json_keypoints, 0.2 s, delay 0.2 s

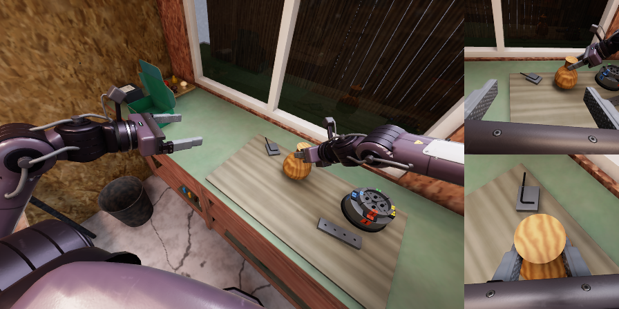R 645 -50 146, 53 40 -75, 60 -80 0, 45. L 422 272 337, 79 -53 -31, -55 -84 4, 110. Base. Camera 130 31 632, 63 25 -74, 37 -93 0
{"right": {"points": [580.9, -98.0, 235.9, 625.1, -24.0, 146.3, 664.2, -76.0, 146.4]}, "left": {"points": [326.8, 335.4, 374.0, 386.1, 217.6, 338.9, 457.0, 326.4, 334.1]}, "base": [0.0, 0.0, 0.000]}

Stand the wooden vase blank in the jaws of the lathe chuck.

{"right": {"points": [555.6, -157.6, 288.3, 609.7, -95.0, 197.1, 637.0, -143.2, 197.0]}, "left": {"points": [325.7, 334.9, 374.4, 385.0, 217.1, 339.1, 456.0, 326.0, 334.7]}}
